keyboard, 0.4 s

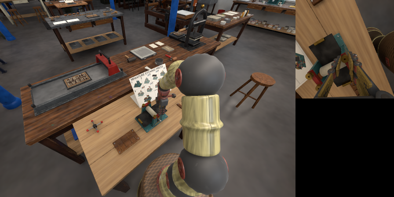R 104 743 523, 0 100 0, 23 0 -97, 23. Base. Head -29 48. Camera 898, 0 75 66, 100 0 0

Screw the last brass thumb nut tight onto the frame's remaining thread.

> e47 x23
